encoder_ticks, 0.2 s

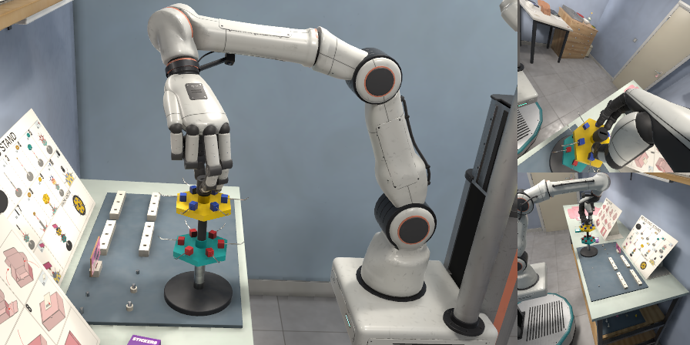R joints -1 16 70 -12 134 -152, 531 136 281, -2 2 -100, -36 93 2, 38, tips 21 37 176, 34 96 178, 9 97 177, -14 57 94, -30 55 84. Torso joints 334. Base. Camera 543 1111 721, -11 -91 -40, -99 8 9
2031,2231,2847,1909,3568,314,38,21,37,176,34,96,178,9,97,177,-14,57,94,-30,55,84,334,0,0,2048

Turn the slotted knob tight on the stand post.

2031,2232,2846,1908,3569,315,33,21,41,176,34,91,178,9,93,177,-14,57,93,-30,56,84,334,0,0,2048
